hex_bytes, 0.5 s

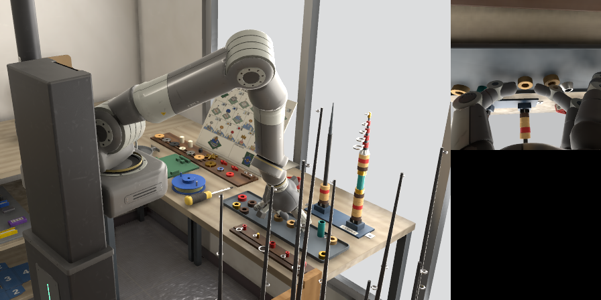R 217 837 1399, 31 89 33, -63 -7 77, 31, tips 0 -29 158, 30 125 157, 0 26 160, -30 122 159. Base. Camera 856, 1 39 92, 100 -1 0

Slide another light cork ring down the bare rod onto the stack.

800800800800800800DB08008017FB8008008008007C77F18007F180F800800800
